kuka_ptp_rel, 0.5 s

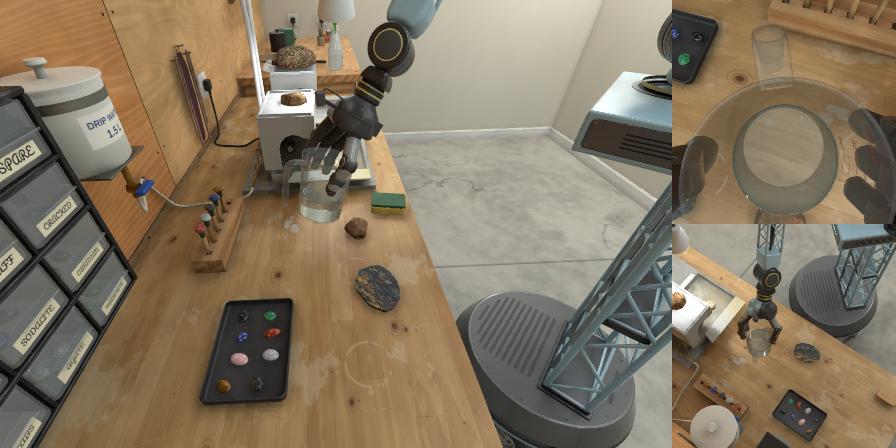R joints -21 41 25 115 20 -2 47, 569 527 166, 22 50 -84, 87 -49 -6, 106, tips 0 -63 176, 30 57 178, 0 66 178, -30 62 178. Torso joints 661. Camera 111 973 530, 54 -56 -63, -73 -68 -2

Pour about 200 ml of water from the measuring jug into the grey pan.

PTP_REL {A1 17.28, A2 4.91, A3 13.98, A4 1.81, A5 -10.02, A6 0.79, A7 -8.51}
GRIP(91.4)
